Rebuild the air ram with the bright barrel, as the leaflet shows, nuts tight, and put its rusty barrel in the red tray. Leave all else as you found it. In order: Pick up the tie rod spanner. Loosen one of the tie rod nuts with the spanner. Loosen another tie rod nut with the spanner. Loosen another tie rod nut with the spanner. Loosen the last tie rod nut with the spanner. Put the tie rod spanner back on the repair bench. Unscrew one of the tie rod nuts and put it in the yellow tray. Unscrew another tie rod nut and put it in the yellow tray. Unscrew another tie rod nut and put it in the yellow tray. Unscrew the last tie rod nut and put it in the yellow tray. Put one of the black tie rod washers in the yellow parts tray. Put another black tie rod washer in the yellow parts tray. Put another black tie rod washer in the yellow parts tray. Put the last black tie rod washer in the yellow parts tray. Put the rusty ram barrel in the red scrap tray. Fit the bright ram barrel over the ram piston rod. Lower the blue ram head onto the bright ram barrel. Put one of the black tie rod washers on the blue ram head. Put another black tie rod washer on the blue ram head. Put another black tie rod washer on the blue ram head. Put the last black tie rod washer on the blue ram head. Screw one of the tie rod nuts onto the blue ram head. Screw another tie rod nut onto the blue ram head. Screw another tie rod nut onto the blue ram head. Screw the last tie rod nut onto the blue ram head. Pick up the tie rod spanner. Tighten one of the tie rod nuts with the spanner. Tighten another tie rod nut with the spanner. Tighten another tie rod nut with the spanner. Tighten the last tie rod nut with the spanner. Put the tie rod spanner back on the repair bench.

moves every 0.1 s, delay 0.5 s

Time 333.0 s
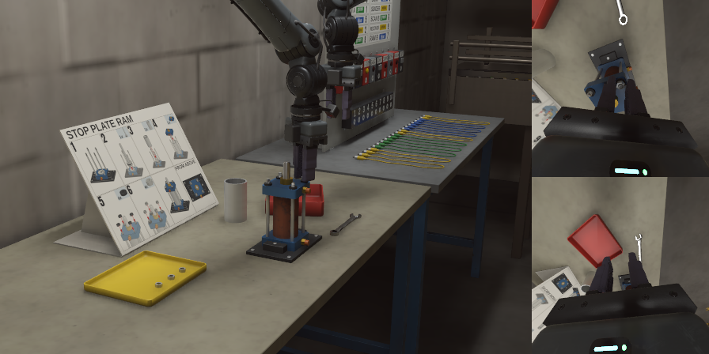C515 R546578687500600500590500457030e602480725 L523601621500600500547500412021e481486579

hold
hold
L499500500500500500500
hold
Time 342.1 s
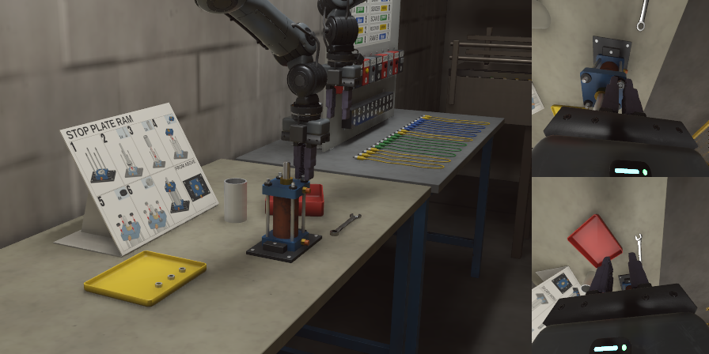C515 R546578687500600500590500457030e602480725 L523600621500600500593500462013e481497571

L499500501500442500500e506511493
L499500501500442500500e502504497
L499500500500441500500e501501499
L499500500500441500500e499499501
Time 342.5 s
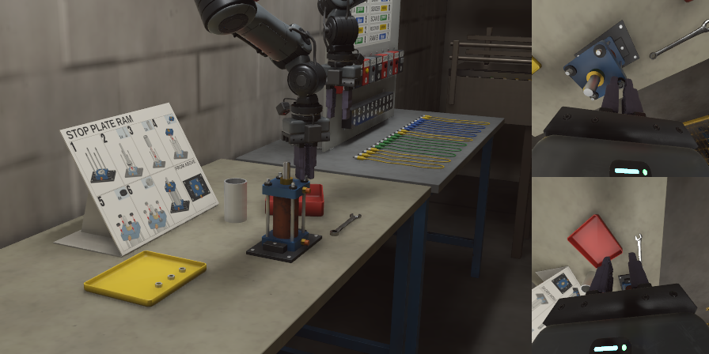C515 R546578687500600500590500457030e602480725 L523600621500600500587500550013e484505564

L499500500500442500500e499499501
L499500500500442500500e501501500
L499500500500442500500e500499501
L499500500500441500500e499498502
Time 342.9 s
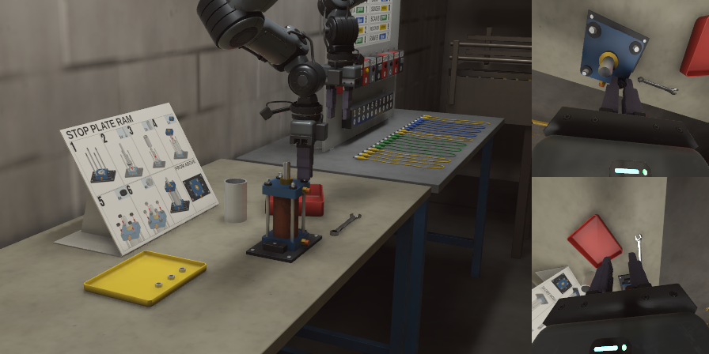C515 R546579687500600500590500457030e602480725 L523600621501600500516500599013e486510561

L499500499499441500500e502502500
L499500499499442500500e502501500
L500500499500442500500e500500500
L500500499500442500500e501502499
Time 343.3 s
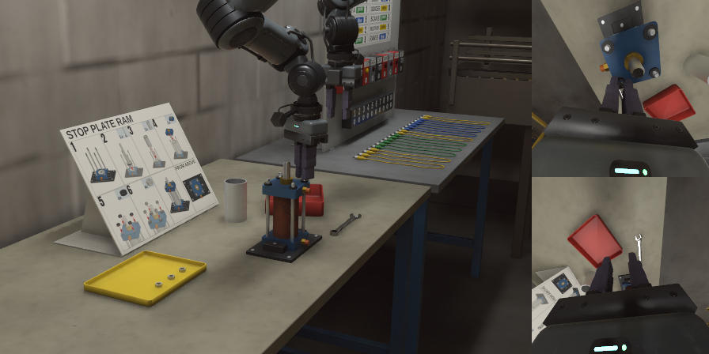C515 R546578687500600500590500457030e602480725 L523600621501600500432500574013e486511560

L500500499500442500500
L500500499500445500510
L500500499500466500508e505507496
L501500500500489500500
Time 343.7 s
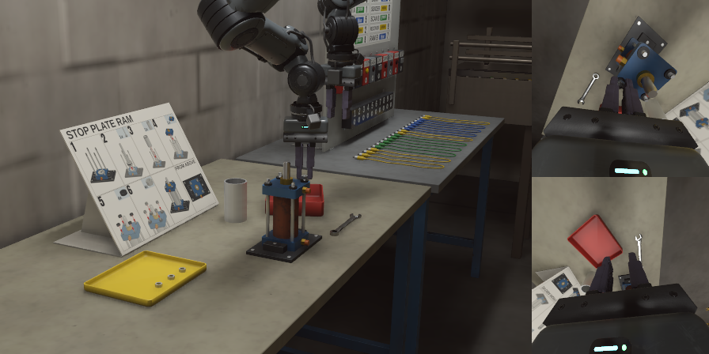C515 R546578687500600500590500457030e602480725 L523600621500600500400500493013e486511560

hold
L500500500
hold
hold
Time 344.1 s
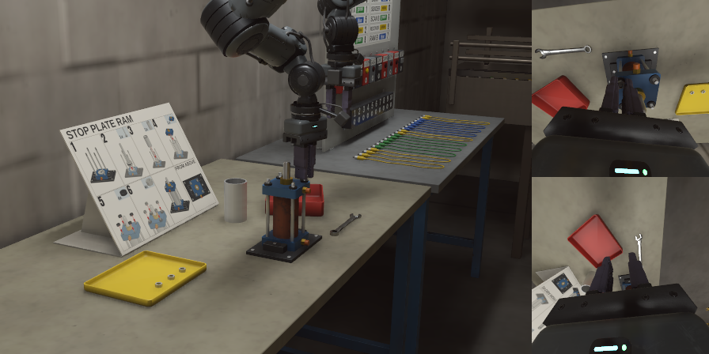C515 R546578687500600500590500457030e602480725 L523600621500600500441500419013e489514558

hold
hold
hold
L500500500500523500500
L501500500500546500500e490485510
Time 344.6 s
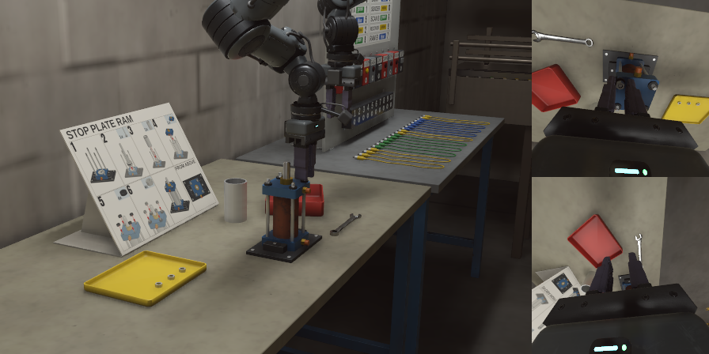C515 R546578687500600500590500457030e602480725 L523600621500600500449500414021e489514558

L500499500500554500500e485475517
L500499500500555500500
L500500500500555500500e491480514
L501501500499554500500
L500500501499554500500
L500500500500554499500
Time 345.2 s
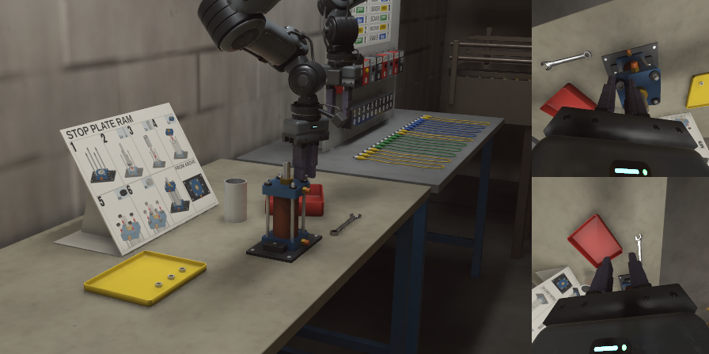C515 R546578687500600500590500457030e602480725 L523600621500600500417500444021e487511560

L500499499500555499500
L500499500500555500500
L500500501500554500500
L500500500500554500500
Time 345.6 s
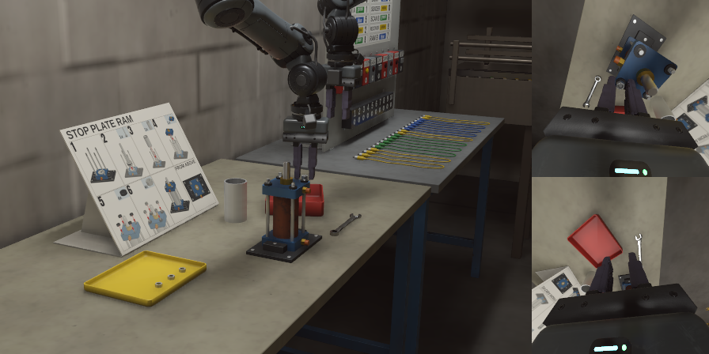C515 R546578687500600500590500457030e602480725 L523600621500600500403500525021e482502567

L499500499500554500500
L500500500500555500500
L500500500500555500500e501489509
L500499500500554500500e500495503
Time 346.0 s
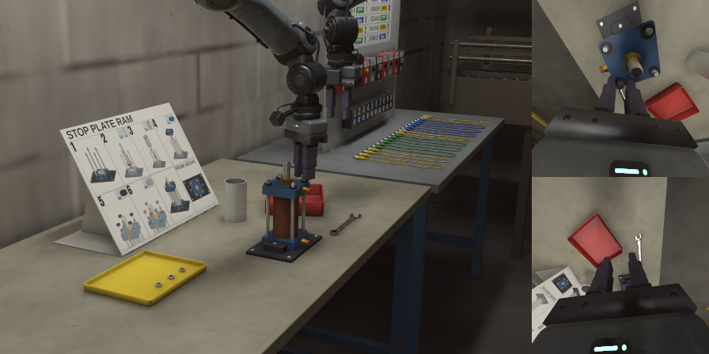C515 R546578687500600500590500457030e602480725 L523600621500600500454500589021e480495572

L500500500500554500500e500498501
L500500500500554500500e500500500
L500500500500555499500e500502499
L500500500500555499500e499498500
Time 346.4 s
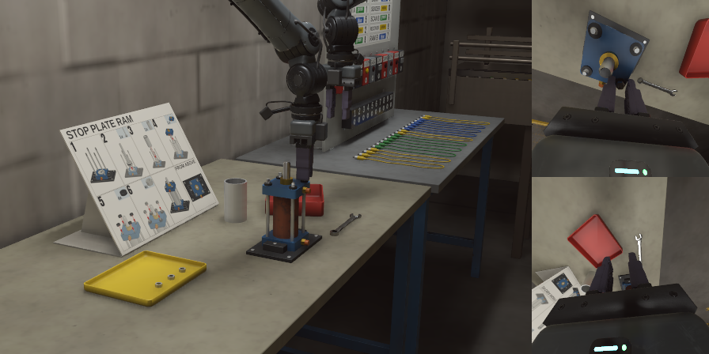C515 R546578687500600500590500457030e602480725 L523600621500600500535500594021e481487578

L500500500500554500500e500498501
L501500500500555500500e500500500
L501500500500555500500e500501499
L500500500500554500500e500500500
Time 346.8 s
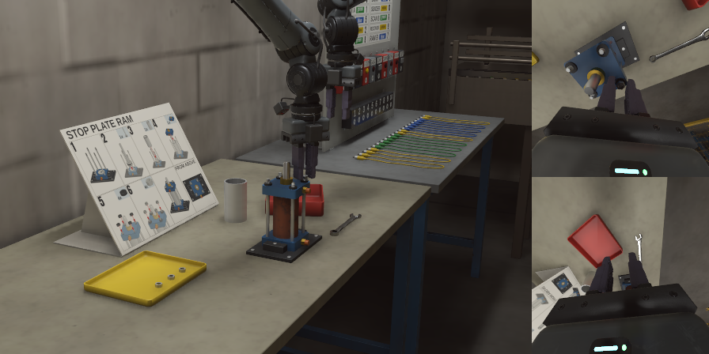C515 R546579687500600500590500457030e602480725 L523600621500600500593500537021e481486579

L499500500500554500500e500498501
L499500500500555500500e499499500
L500500500500555500500
L500500500500554500500
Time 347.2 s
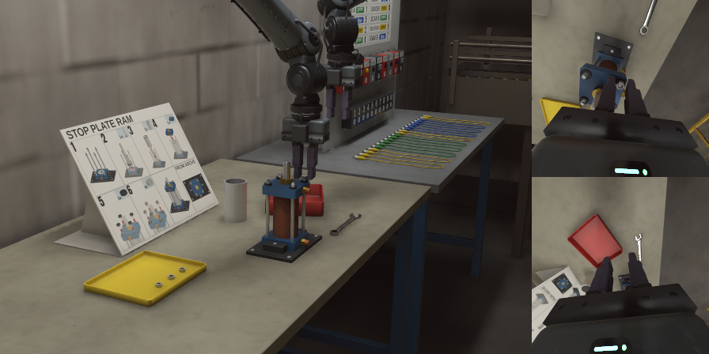C515 R546578687500600500590500457030e602480725 L523600621500600500589500455021e481485580

L500499501500554499500
L500500500500551499488
L500500500500531500500
L500500500500510500500
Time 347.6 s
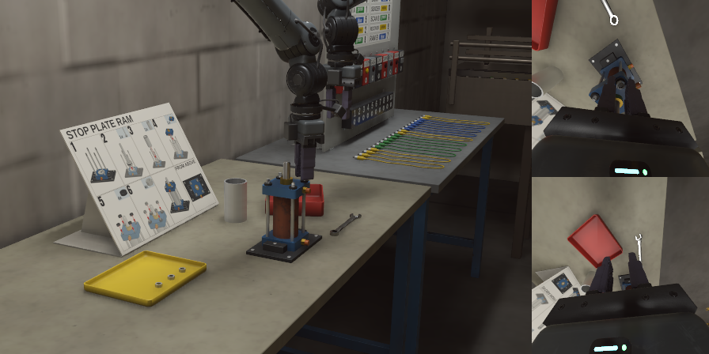C515 R546579687500600500590500457030e602480725 L523600621500600500526500403021e481485580

hold
hold
hold
L500500500500496500500
